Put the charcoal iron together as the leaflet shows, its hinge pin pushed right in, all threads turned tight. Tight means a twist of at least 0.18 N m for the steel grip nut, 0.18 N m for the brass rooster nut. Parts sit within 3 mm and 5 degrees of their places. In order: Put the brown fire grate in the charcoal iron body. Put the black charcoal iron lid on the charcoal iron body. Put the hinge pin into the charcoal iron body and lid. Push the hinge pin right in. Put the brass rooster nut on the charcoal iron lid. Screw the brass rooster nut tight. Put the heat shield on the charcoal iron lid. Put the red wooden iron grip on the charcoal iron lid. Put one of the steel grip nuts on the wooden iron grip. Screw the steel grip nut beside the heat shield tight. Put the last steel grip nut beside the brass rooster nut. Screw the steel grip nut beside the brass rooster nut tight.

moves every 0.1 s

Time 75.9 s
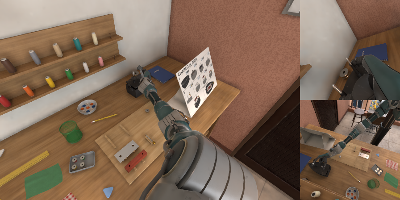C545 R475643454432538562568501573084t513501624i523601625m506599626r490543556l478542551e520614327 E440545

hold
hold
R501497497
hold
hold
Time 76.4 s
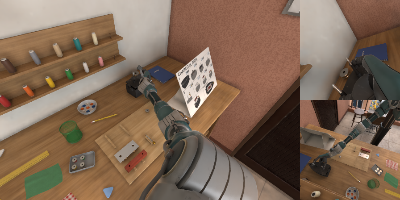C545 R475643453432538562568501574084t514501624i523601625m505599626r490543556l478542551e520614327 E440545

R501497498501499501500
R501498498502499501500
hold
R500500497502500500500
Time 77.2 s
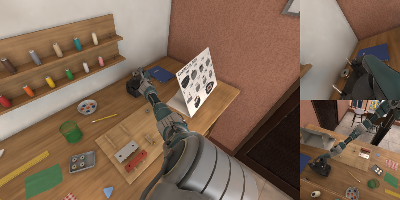C545 R475644454431536563567499574084t514501624i523601625m506599626r490543556l478542551e517616326 E440545

hold
hold
R500500497500500500500
hold
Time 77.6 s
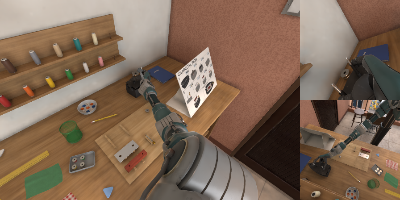C545 R475644454431536563567498574084t515501624i524601625m506599626r490543556l478542551e517616327 E440545

hold
R500498497
R500495497
R500493497
R501491497
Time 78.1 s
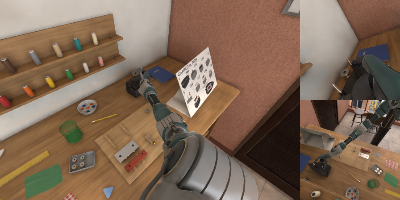C545 R475645453431537563567498574084t514501624i523601625m505599626r490543556l478542551e517616326 E440545

R501489498501500502500
R502492497501500502500
R502496498501500502500
R501497498500500502500
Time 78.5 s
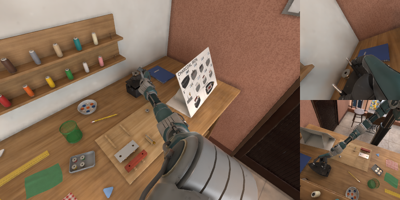C545 R475643453430534563567499574084t514501624i523601625m505599626r490543556l478542551e518616326 E440545

R501498499
R501498498499500501500
hold
R501497498499500501500
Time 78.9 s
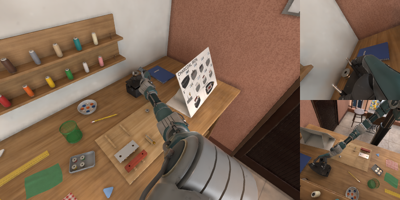C545 R475643453430534563567501574084t514501624i523601625m505599626r490543556l478542551e518616326 E440545

R502498498
R502499498
R501498498
R500497498500500500500
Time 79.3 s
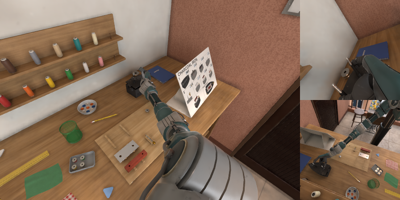C545 R475644454430534562567503574084t514501624i523601625m505599626r490543556l478542551e518615327 E440545

hold
hold
R500497497
R500498497501500499500
